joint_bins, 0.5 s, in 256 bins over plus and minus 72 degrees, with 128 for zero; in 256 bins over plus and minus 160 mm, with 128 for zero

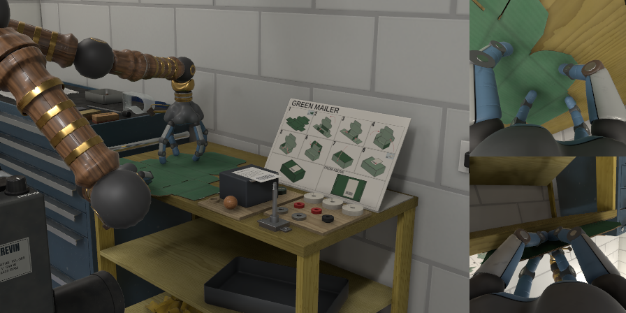R joints 67 46 -136 118 -40 -41 45, 576 24 7, 78 53 -32, -10 62 77, 2, tips 0 -10 177, 12 -1 175, -1 11 178, -12 3 176. L joints -31 71 88 56 -73 -81 -108, 853 201 22, 1 0 -100, -14 99 0, 74, tips 0 44 180, 97 0 179, 1 -50 180, -75 0 179. Torso joints 402. Base. Camera -286 -1484 573, 60 75 -27, 78 -63 0

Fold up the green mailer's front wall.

119 135 136 135 151 120 122 0 128 128 128 128 129 129 128 128 128 128 128 128 128 128 128 128 128 128 128 97 128 128 128 128 128 128 128 128 128 128 128 128 128 128 128 128
